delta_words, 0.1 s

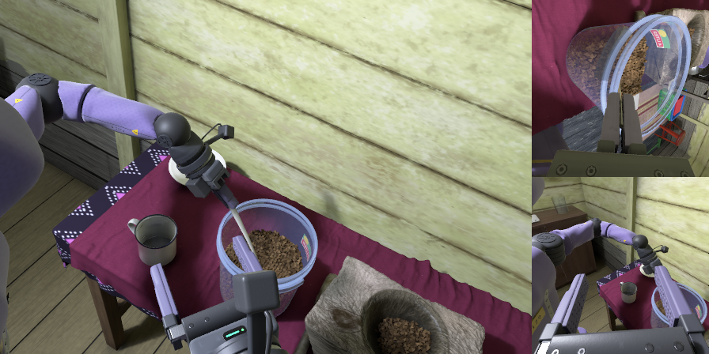R -10 360 221, -41 7 91, 90 -10 42, 68. L 20 657 546, 63 75 -20, 59 -63 -50, 2. Camera 864, 10 72 68, 99 -14 0

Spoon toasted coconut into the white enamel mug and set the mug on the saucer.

R right 0 tipaway 0 L left 1 up 3 away 2 tipnear 1 tipright 2 close 2
